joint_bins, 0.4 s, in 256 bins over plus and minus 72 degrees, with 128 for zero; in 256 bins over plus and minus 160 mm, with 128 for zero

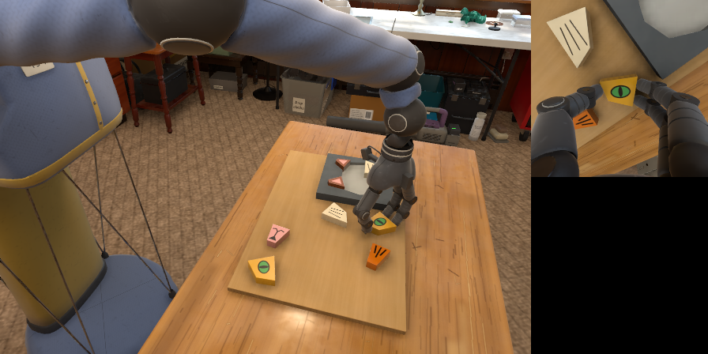R joints 103 6 -122 73 -64 21 112, 898 47 808, 0 0 -100, 70 72 0, 52, tips 0 -39 177, 15 37 178, -15 36 178. Torso joints 607. Base. Camera 832 -646 1393, -24 78 -58, 96 29 0

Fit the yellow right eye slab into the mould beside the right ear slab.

129 128 128 128 127 128 128 59 128 132 127 128 123 126 128 122 127 128 128 128 128
